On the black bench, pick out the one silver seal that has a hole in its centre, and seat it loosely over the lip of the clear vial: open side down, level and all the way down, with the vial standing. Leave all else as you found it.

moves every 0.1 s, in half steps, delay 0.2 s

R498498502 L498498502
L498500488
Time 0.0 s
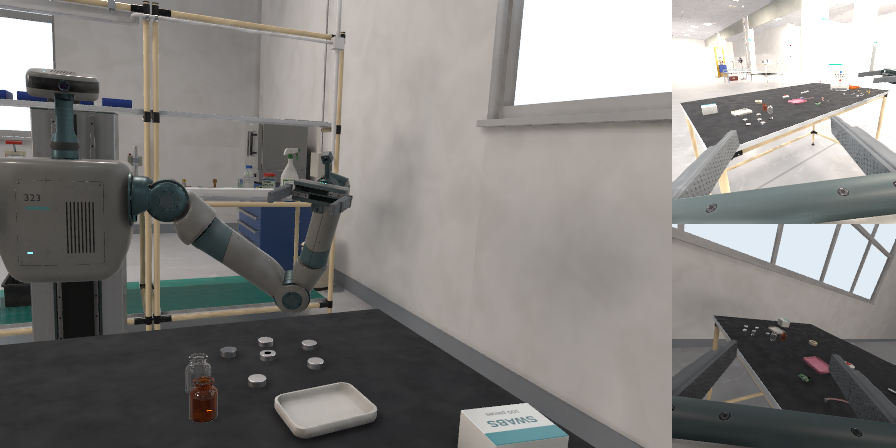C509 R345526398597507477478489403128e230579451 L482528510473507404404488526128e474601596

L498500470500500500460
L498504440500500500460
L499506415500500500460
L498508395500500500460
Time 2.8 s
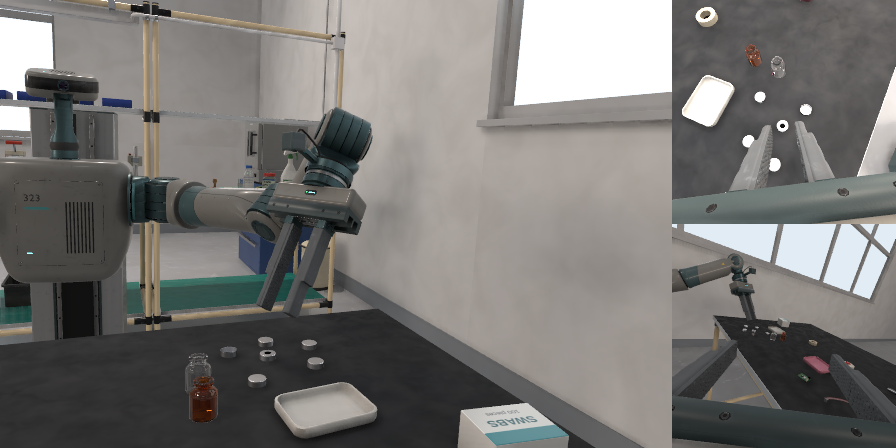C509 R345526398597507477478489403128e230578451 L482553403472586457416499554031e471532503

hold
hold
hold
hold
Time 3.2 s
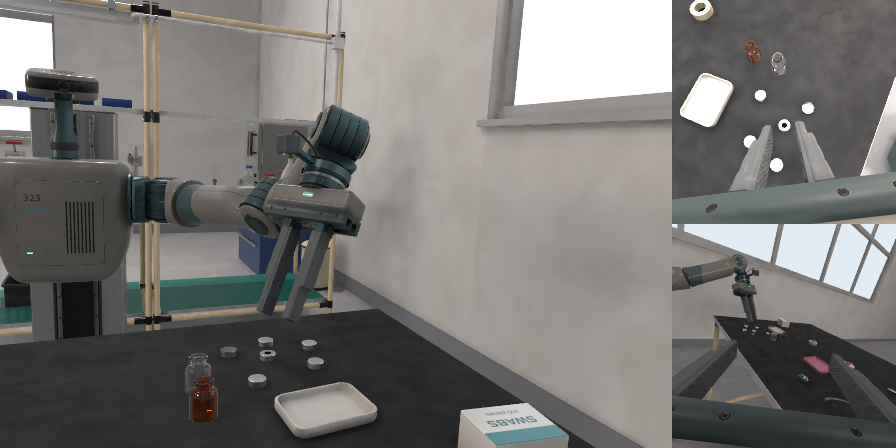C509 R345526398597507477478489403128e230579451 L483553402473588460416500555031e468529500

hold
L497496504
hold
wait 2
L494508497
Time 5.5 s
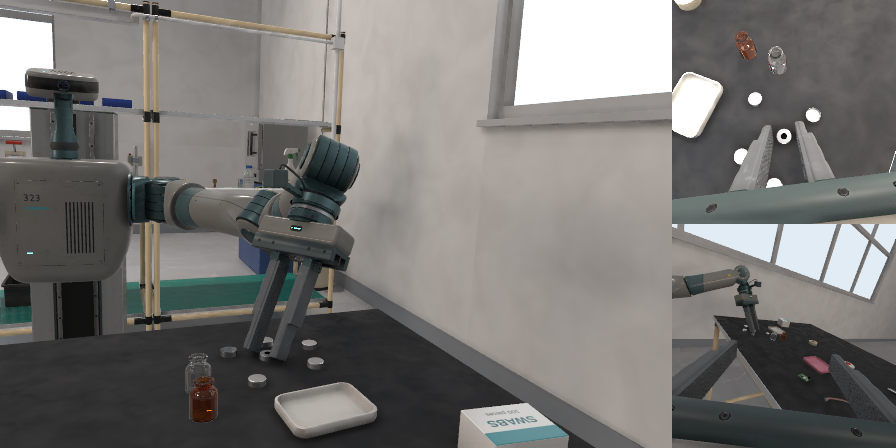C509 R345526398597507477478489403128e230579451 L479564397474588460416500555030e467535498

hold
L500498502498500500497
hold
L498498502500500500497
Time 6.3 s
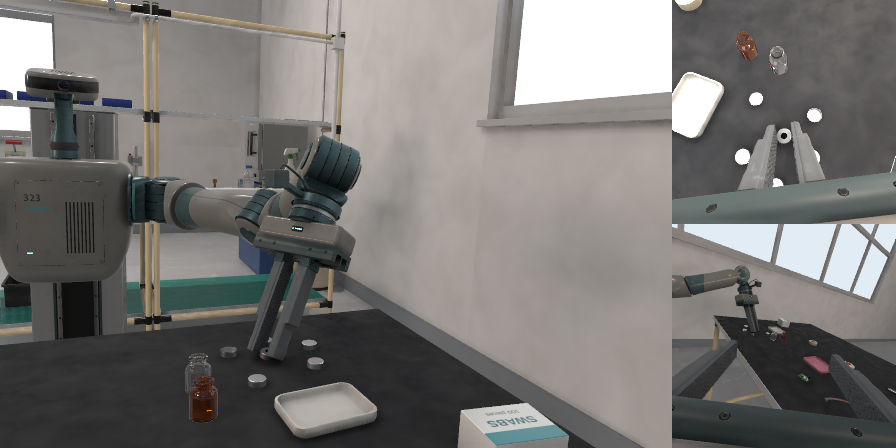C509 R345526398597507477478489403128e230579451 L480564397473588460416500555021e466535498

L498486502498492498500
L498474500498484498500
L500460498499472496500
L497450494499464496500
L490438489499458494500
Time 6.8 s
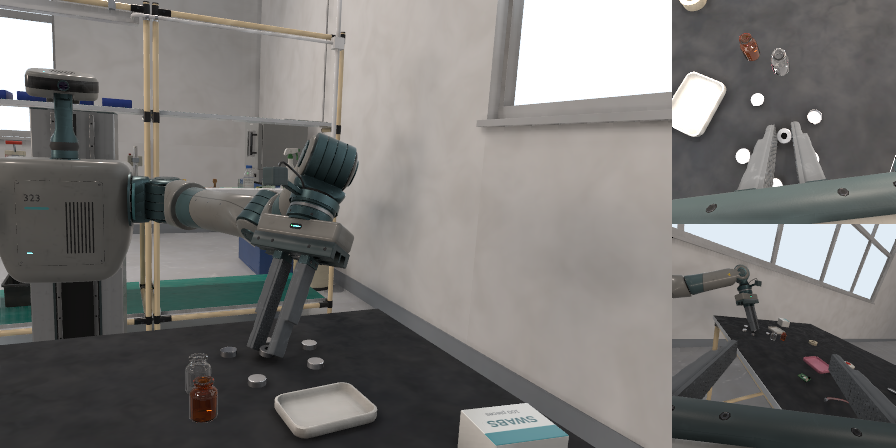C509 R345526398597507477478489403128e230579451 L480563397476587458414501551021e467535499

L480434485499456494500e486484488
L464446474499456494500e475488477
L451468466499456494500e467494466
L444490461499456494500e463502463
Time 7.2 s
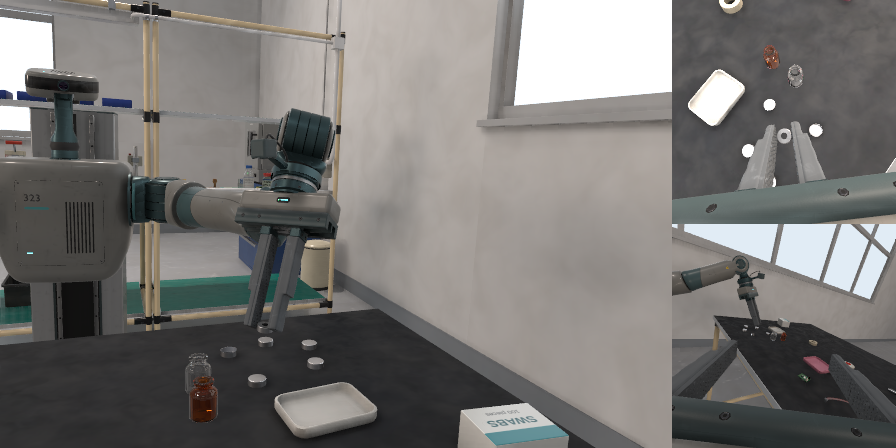C509 R345526398597507477478489403128e230578451 L479554395488588454405503531021e468534499

L445500463499456494500e459508461
L449506468499456494500e459506463
L458508473499456494500e459504465
L467504478499456492500e457500465
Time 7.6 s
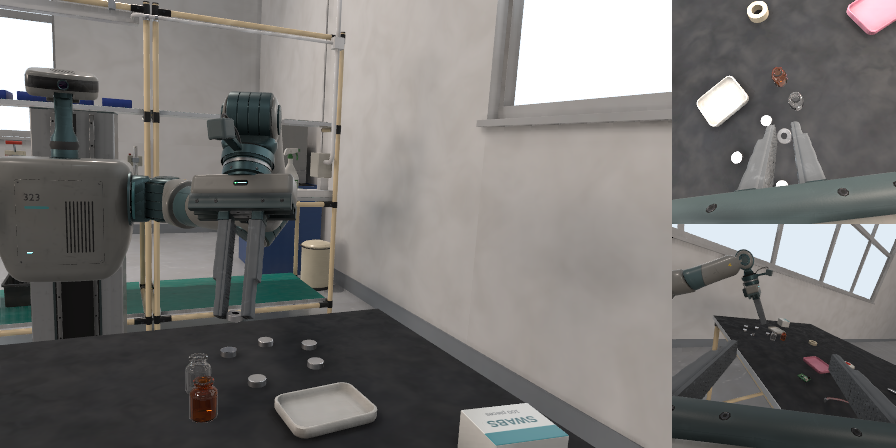C509 R345526398597507477478489403128e230578451 L470550389504588453400507505021e462533494

L472504484499458494500
L478504489499462494500
L485502492499470496500
L492500497499482496500
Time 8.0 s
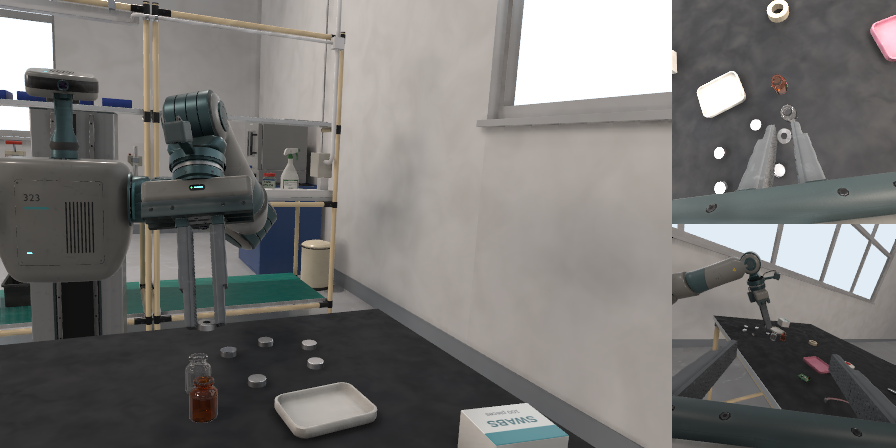C509 R345526398597507477478489403128e230579451 L464551385519587455403510479021e456534489

hold
hold
L500498502
hold
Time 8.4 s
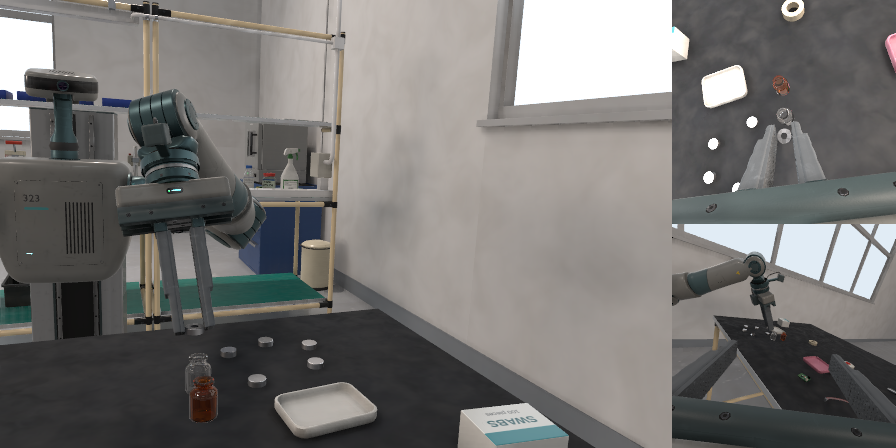C509 R345526398597507477478489403128e230579451 L462552383527587458407513466021e452533486

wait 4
L503498504
hold
hold
hold
L503500496496498501500
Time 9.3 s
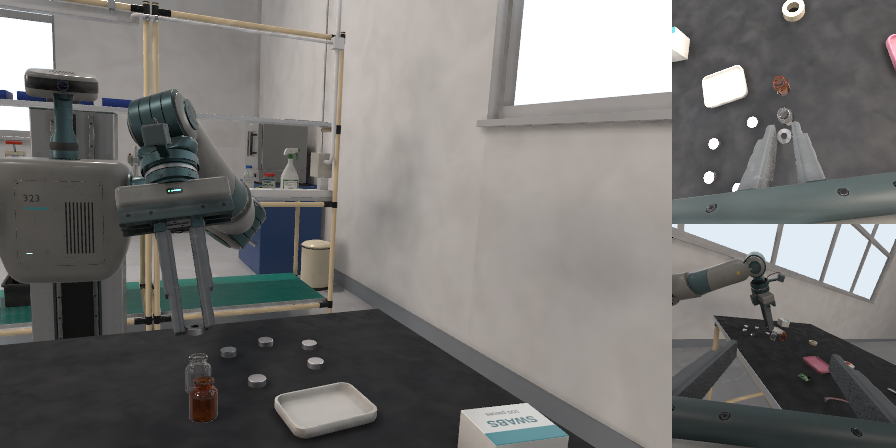C509 R345526398597507477478489403128e230579451 L462552383527587458407513466021e452533486

L506502487492498499500
L510504483490500497500
L510506481487500496500
L511508478485500494500
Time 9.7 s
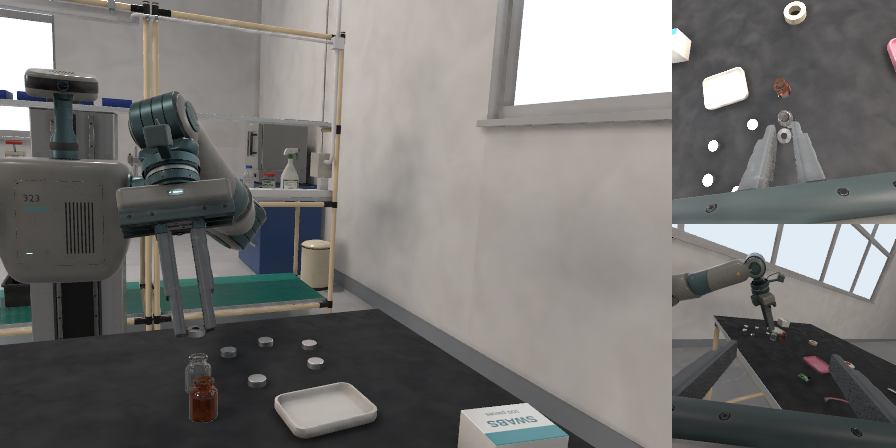C509 R345526398597507477478489403128e230579451 L462552382527586456407512465021e452534486

L509510479481500492500
L510508481483500492500
L506506485485500494500
L505502489
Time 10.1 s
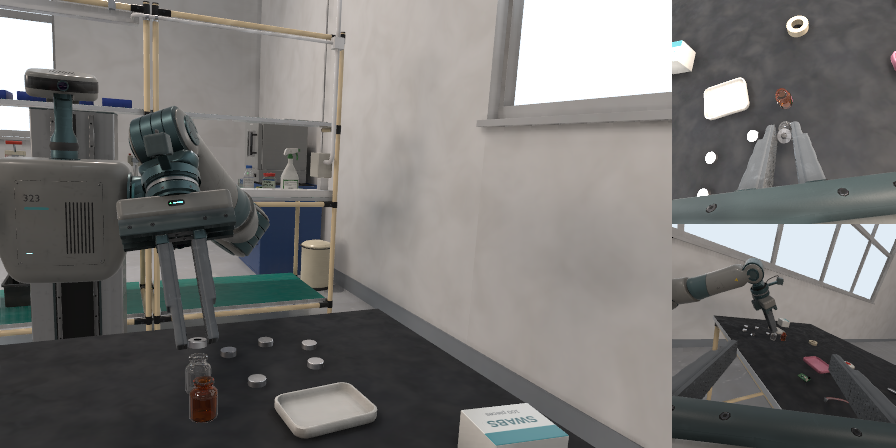C509 R345526398597507477478489403128e230579451 L464554378530580449407512464021e454537487

L503502492
L503502496
L503500496
L502500498506500503500
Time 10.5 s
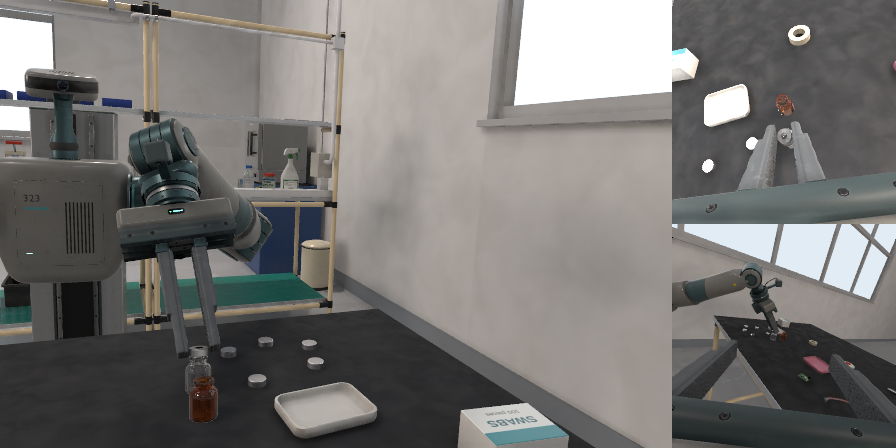C509 R345526398597507477478489403128e230579451 L465555375532577445408512464021e455540488

L502500498513500506500
L500502500519500508500
L500500502521500507500
L499502504519500506500
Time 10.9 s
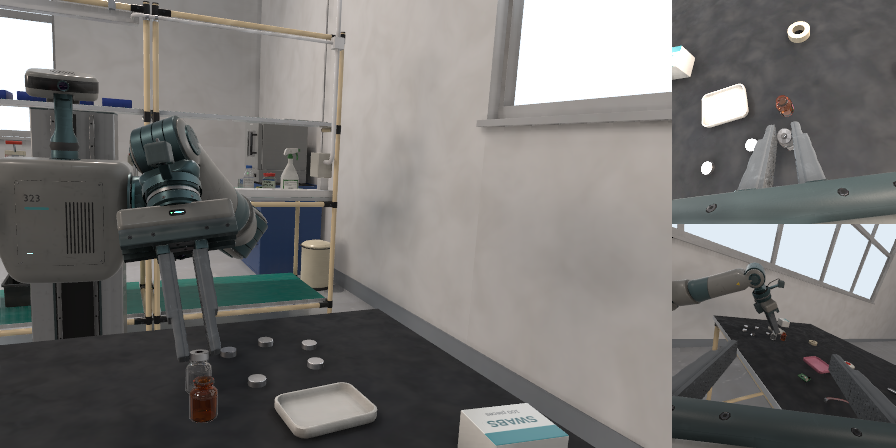C509 R345526398597507477478489403128e230579451 L465556374530580449407512464021e453538487

L499500506515500504500
hold
L499500504502500502500
hold
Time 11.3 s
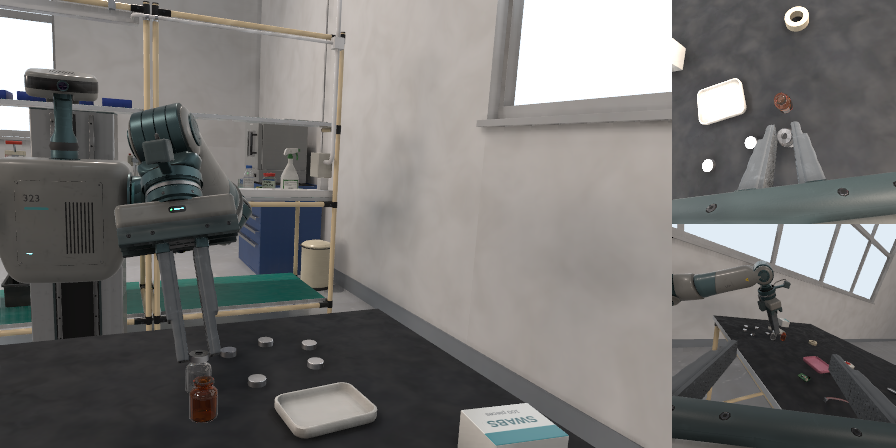C509 R345526398597507477478489403128e230579451 L465556375527586458407513466021e446531482

L501498504
hold
hold
L500500502
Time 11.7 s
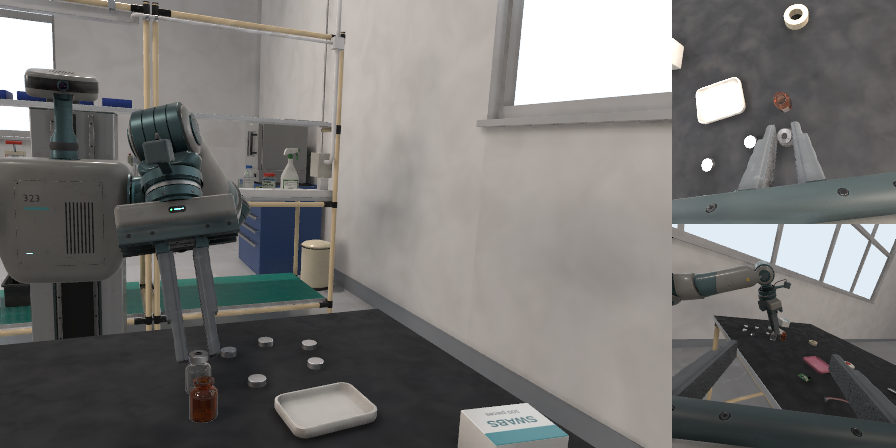C509 R345526398597507477478489403128e230579451 L465556375527587458407512466021e445530482

hold
L500502502
hold
L501500504
hold
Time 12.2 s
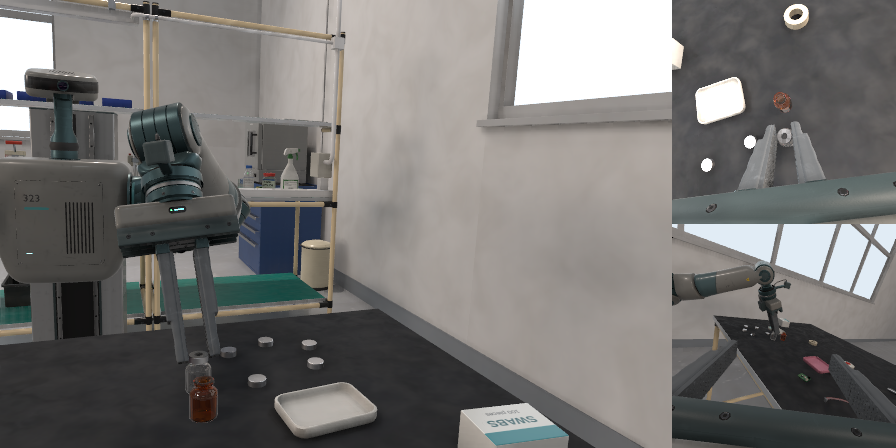C509 R345526398597507477478489403128e230579451 L465557375527587458407512466021e445530482

hold
hold
L501498504500500500519
hold
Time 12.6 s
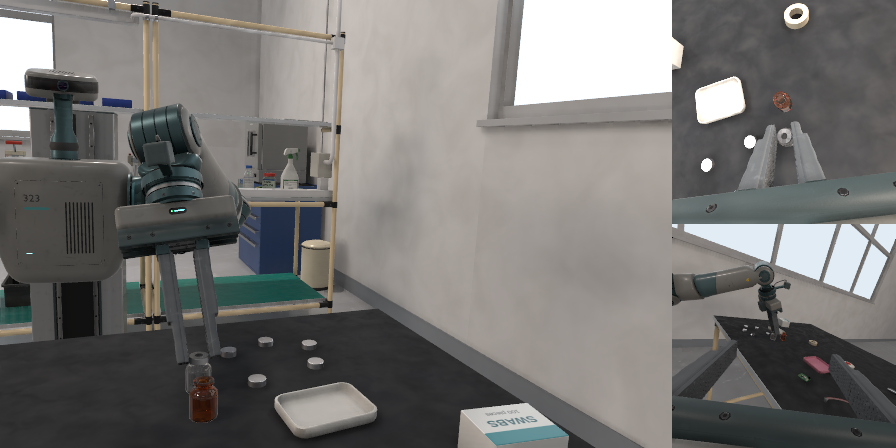C509 R345526398597507477478489403128e230579451 L465557375527587458407512466021e445530482

hold
hold
L498492502
L499482504
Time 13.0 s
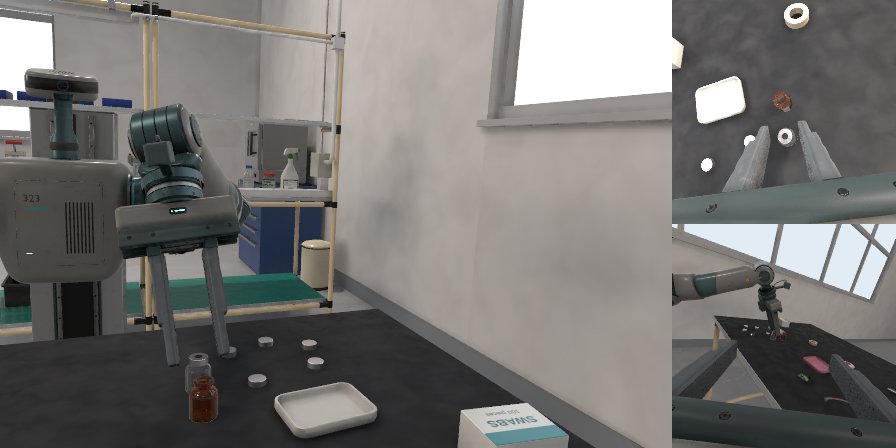C509 R345526398597507477478489403128e230579451 L465557375527587458407512466040e445530482

L497466506
L498452512
L494438519500500500540
L490428530500500500540
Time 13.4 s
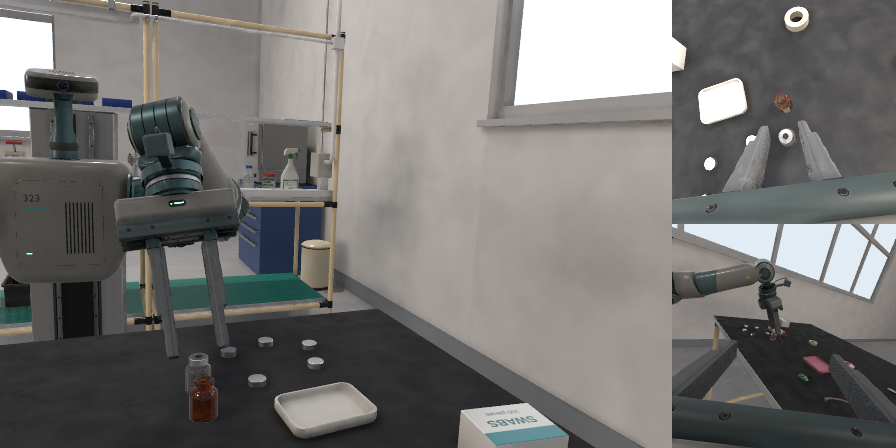C509 R345526398597507477478489403128e230579451 L465554375527587458407512466040e445529482

L485424540500500500540
L482424549500500500540
L483434551500500502536
L488446544
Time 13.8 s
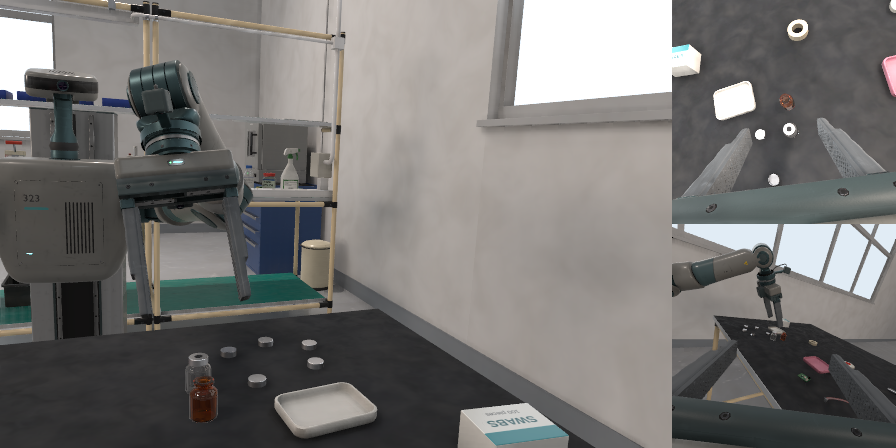C509 R345526398597507477478489403128e230579451 L463542380527587458407513466107e446523483

L490464532
hold
hold
L501496504
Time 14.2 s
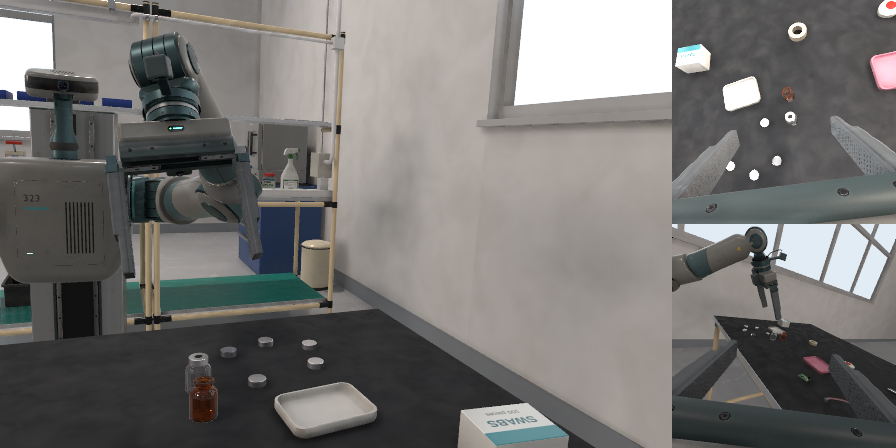C509 R345526398597507477478489403128e230579451 L461533386527587458407512466128e450521486

hold
hold
hold
hold
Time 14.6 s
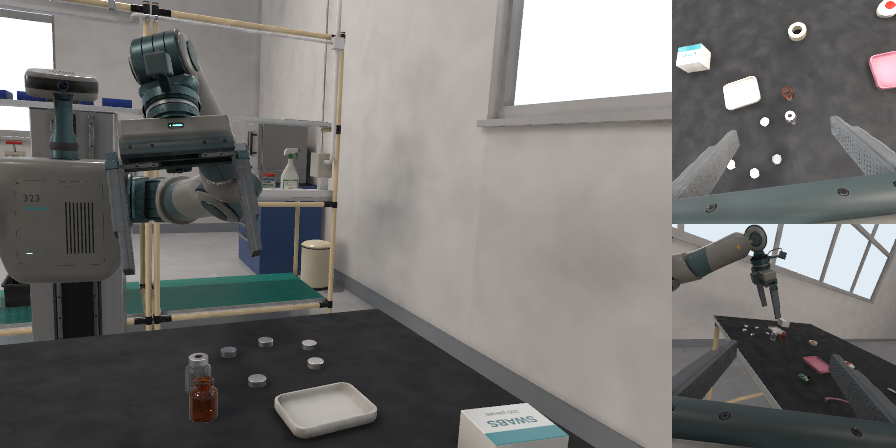C509 R345526398597507477478489403128e230579451 L461533386526587458407512466128e450520486

hold
hold
hold
hold
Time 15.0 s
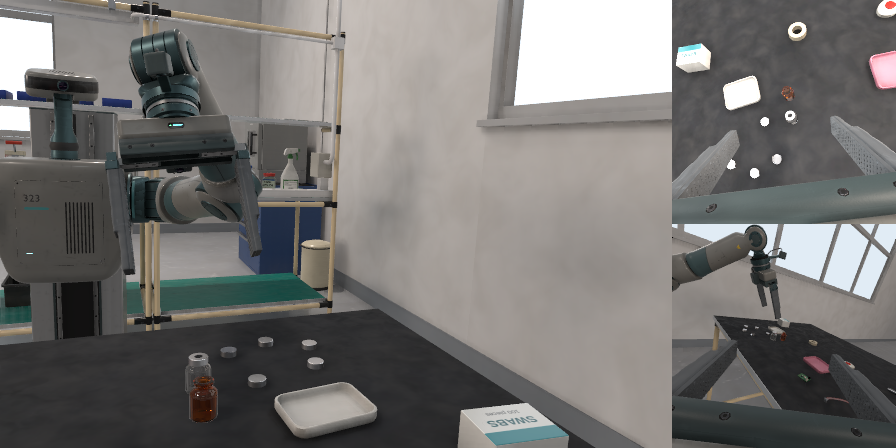C509 R345526398597507477478489403128e230579451 L461533386526587458407512466128e450520486

hold
hold
hold
hold
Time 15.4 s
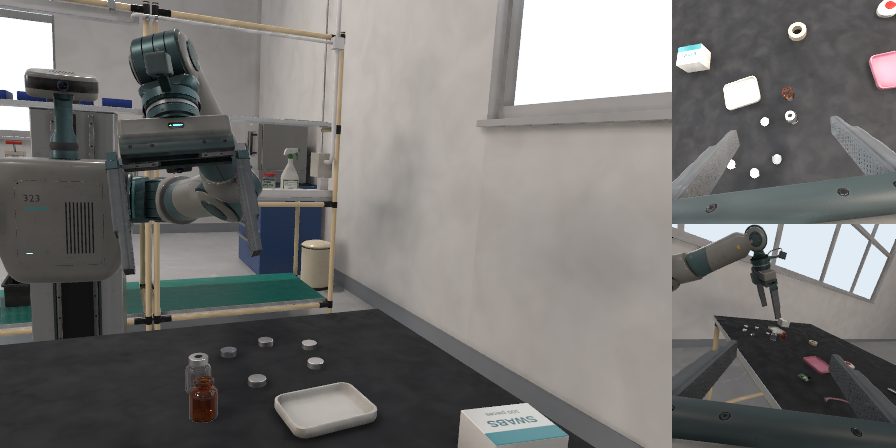C509 R345526398597507477478489403128e230579451 L461533386526587458407512466128e450520486

done
